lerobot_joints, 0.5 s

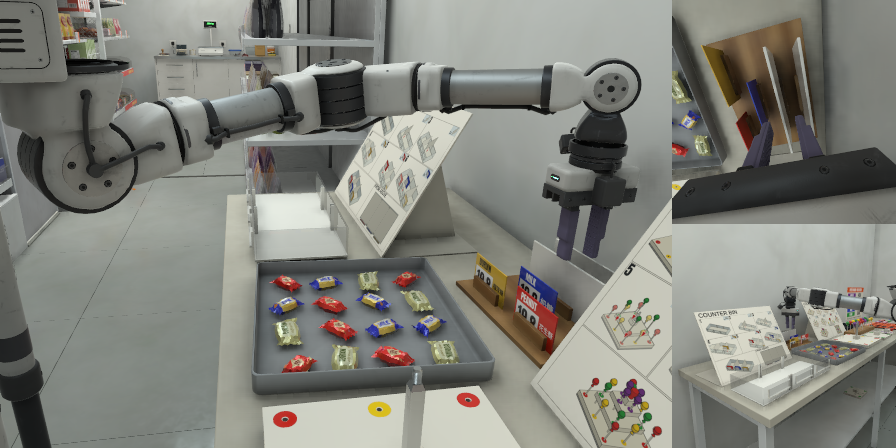R joints -13 99 90 63 82 94 53, 850 -210 963, 0 0 -100, 97 -23 0, 32. Torso joints 621. Base. Camera 228 -662 1247, 44 83 -35, 89 -46 2
{"j1.pos": -12.8, "j2.pos": 99.1, "j3.pos": 90.5, "j4.pos": 63.2, "j5.pos": 82.0, "j6.pos": 93.7, "j7.pos": 53.0, "grip.pos": 29, "t1.pos": 621.5, "forward.pos": 0.0, "left.pos": 0.0, "turn_left.pos": 0.0}

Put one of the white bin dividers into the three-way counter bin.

{"j1.pos": -14.2, "j2.pos": 95.0, "j3.pos": 93.0, "j4.pos": 65.6, "j5.pos": 84.5, "j6.pos": 89.1, "j7.pos": 52.2, "grip.pos": 20, "t1.pos": 621.5, "forward.pos": -0.1, "left.pos": 0.0, "turn_left.pos": 0.0}
